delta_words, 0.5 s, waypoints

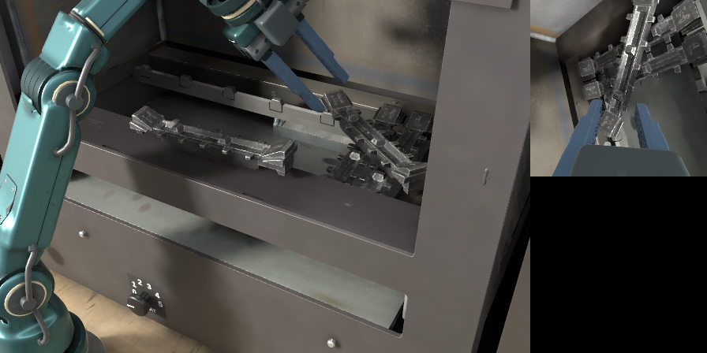R 61 323 643, 60 79 14, -67 59 -46, 34. Camera 489, -2 57 82, 100 3 0

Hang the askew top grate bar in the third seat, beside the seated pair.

R right 38 down 55 away 10 tipaway 1 cw 5 tipleft 5
